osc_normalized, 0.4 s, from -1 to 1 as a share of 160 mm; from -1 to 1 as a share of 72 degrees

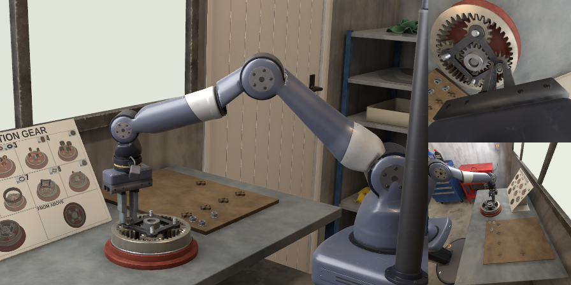R 575 331 89, 0 0 -100, 27 96 0, 16. Base. Camera -532 1414 673, 60 -76 -25, -78 -62 2

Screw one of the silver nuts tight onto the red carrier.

[-0.002, 0.001, -0.002, -0.002, -0.007, -0.506, 1.00, 0.000, 0.000, 0.000]
